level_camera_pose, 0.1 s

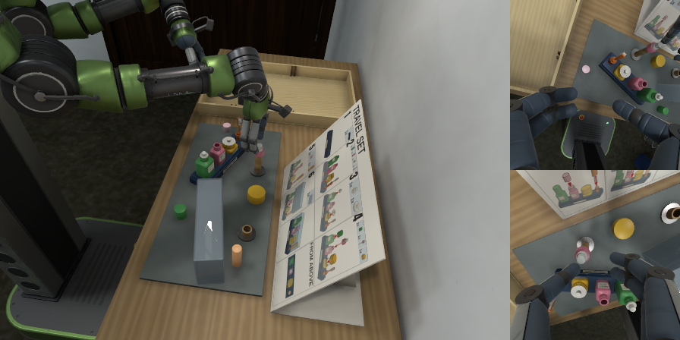R 30 573 658, 3 100 -4, -38 -2 -93, 40, tips 0 -29 146, 12 28 147, -12 28 147. L -121 511 859, 39 91 -16, 9 -22 -97, 42, tips 0 30 129, 12 -29 130, -12 -29 130. Base. Camera 713, 3 72 70, 100 -5 0
R508643414503600496462498407040t500500500i500500500m500500500 L470628465539591484509478403042t500500500i500500500m500500500 B500500500

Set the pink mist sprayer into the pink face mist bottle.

R511644420498600495462495408040 L469627465539591483509478403041
